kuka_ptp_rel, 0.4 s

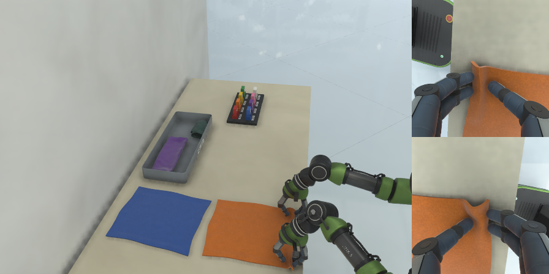R joints -1 -16 114 11 -58 163, 432 -193 18, 2 1 -100, -96 -27 -2, 18, tips 0 -18 146, 12 17 147, -12 17 147. L joints -43 -9 108 -35 -75 -122, 391 19 18, 3 0 -100, 97 23 3, 19, tips 0 19 145, 12 -17 147, -12 -17 147. Torso joints 658. Base. Camera 268 891 1080, 35 -75 -55, -92 -40 -4

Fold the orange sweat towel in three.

R: GRIP(3.9)
R: SET_thumb({thumb_x 0.0, thumb_y 5.4, thumb_z -0.2})
R: SET_index({index_x 0.0, index_y -5.7, index_z 0.1})
R: SET_middle({middle_x 0.0, middle_y -5.7, middle_z 0.1})
L: GRIP(5.9)
L: SET_thumb({thumb_x 0.0, thumb_y -3.9, thumb_z -0.2})
L: SET_index({index_x 0.0, index_y 5.8, index_z 0.0})
L: SET_middle({middle_x 0.0, middle_y 5.7, middle_z 0.1})
